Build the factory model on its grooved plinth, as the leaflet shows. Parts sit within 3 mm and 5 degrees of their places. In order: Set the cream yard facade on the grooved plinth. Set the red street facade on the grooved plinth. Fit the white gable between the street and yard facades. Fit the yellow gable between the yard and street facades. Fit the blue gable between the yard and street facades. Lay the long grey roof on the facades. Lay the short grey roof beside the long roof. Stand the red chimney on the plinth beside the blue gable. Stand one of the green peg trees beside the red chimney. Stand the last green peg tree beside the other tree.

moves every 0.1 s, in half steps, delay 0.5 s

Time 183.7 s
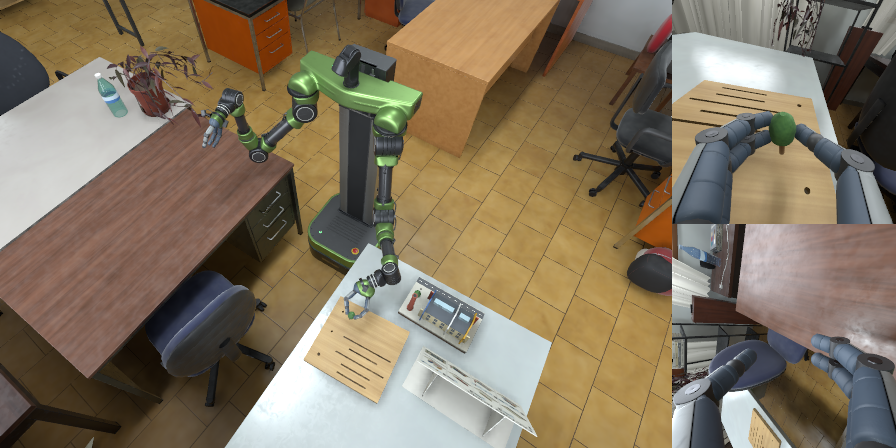C557 R357812560455571445510565575059t500461645i512538646m488538646e398869606 L519885391454533418412491546022t500519644i512480646m488480646e557886512

L620466556503486511500
L621464555503484514500
L620464556503484514500
L620464556503486514500
L620466556503486514500
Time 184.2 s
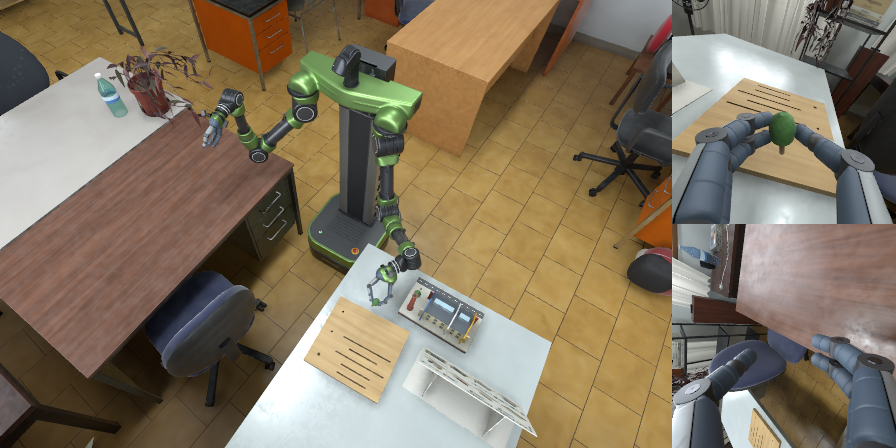C557 R357812560455571445510565575059t500461645i512538646m488538646e398869606 L544878402459531414409481536022t500519644i512480646m488480646e563890523

L621472555505486513500
L622486556505484513500
L620504556503486514500
L608538551502486513500
L594570543503488511500
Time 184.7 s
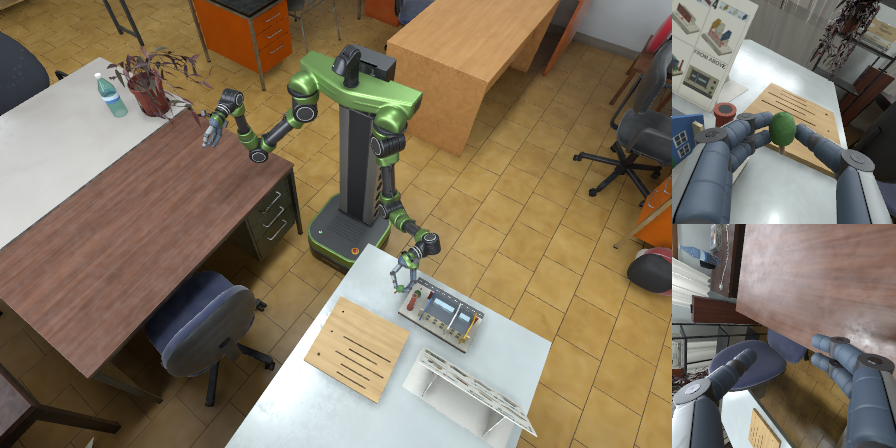C557 R357812560455571445510565575059t500461645i512538646m488538646e398869606 L572870415466529411408470525022t500519644i512480646m488480646e568892530

L568598533
L545612522502494504500
L524604512
L510584507
L504552504
